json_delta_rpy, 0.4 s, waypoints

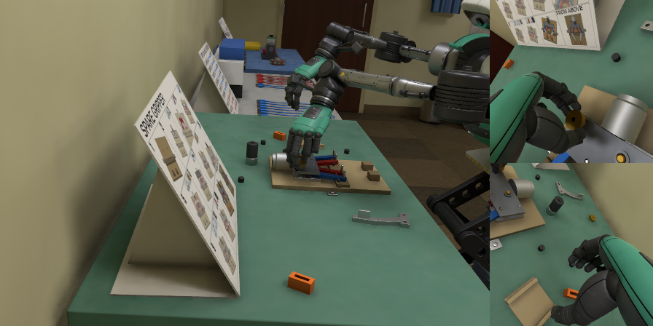R 555 -151 128, 0 -1 -100, 86 51 -1, 67, tips 15 6 125, 21 88 126, 4 88 126, -12 88 122, -28 90 109. L 601 149 57, 0 0 -100, -58 -82 0, 23, tips 15 -27 125, 25 -65 126, 6 -66 126, -10 -41 66, -22 -39 59. Base. Camera 747 1239 446, -1 -94 -35, -100 -1 5

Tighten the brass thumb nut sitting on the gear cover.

{"right": {"position": {"x": 0.1, "y": -0.2, "z": -0.1}, "thumb": {"thumb_x": -0.3, "thumb_y": 0.6, "thumb_z": -0.1}, "index": {"index_x": 0.1, "index_y": -0.5, "index_z": 0.0}, "middle": {"middle_x": 0.0, "middle_y": -0.2, "middle_z": 0.0}, "ring": {"ring_x": 0.0, "ring_y": -0.2, "ring_z": 0.0}}, "left": {"position": {"x": -0.7, "y": -0.8, "z": -1.4}, "rotation": {"roll": -0.2, "pitch": 0.3, "yaw": -31.1}, "grip": 0.08, "thumb": {"thumb_x": 1.1, "thumb_y": -12.8, "thumb_z": -4.4}, "index": {"index_x": -2.1, "index_y": 3.3, "index_z": -1.9}, "middle": {"middle_x": -0.1, "middle_y": 5.9, "middle_z": -3.8}, "ring": {"ring_x": 0.0, "ring_y": 0.0, "ring_z": -3.0}, "little": {"little_x": 1.1, "little_y": -1.0, "little_z": -3.3}}, "base": {"forward": -0.2, "left": -0.1, "turn_left": 0.0}}
